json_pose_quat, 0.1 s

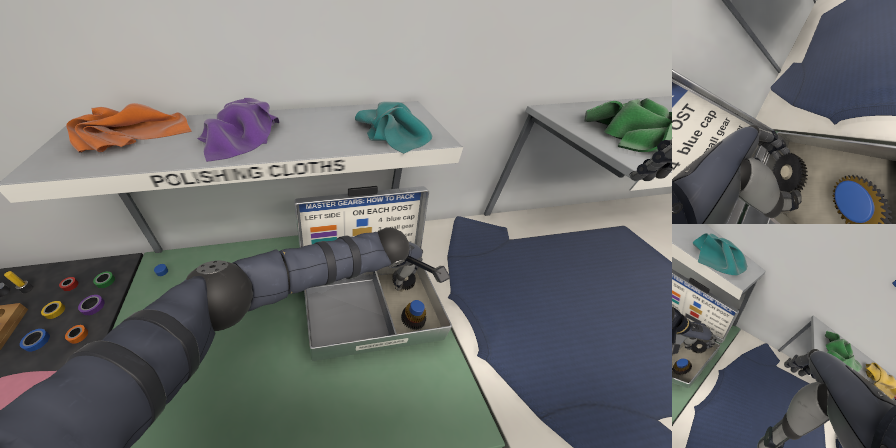R 428 -435 448, 0 0 -100, 100 0 0, 96, tips 15 -12 123, 21 106 124, 4 106 125, -13 107 122, -28 104 102. L 588 -176 72, 0 0 -100, -81 59 0, 50, tips 14 -13 124, 24 -78 125, 6 -79 126, -10 -43 56, -22 -41 51. Head 0 43. Camera 133 0 678, 73 0 -68, 0 -100 0
{"right": {"position": [0.428, -0.435, 0.448], "rotation": [0.000, -0.707, -0.707, 0.000], "gripper": 0.096, "thumb": [0.015, -0.012, 0.123], "index": [0.021, 0.106, 0.124], "middle": [0.004, 0.106, 0.125], "ring": [-0.013, 0.107, 0.122], "little": [-0.028, 0.104, 0.102]}, "left": {"position": [0.588, -0.176, 0.072], "rotation": [0.003, -0.454, 0.891, 0.000], "gripper": 0.050, "thumb": [0.014, -0.013, 0.124], "index": [0.024, -0.078, 0.125], "middle": [0.006, -0.079, 0.126], "ring": [-0.010, -0.043, 0.056], "little": [-0.022, -0.041, 0.051]}, "head": [0.000, 0.750]}

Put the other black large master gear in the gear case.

{"left": {"position": [0.587, -0.176, 0.062], "gripper": 0.035, "thumb": [0.016, -0.035, 0.121], "index": [0.023, -0.067, 0.124], "middle": [0.006, -0.068, 0.123], "ring": [-0.011, -0.042, 0.056], "little": [-0.021, -0.041, 0.052]}}
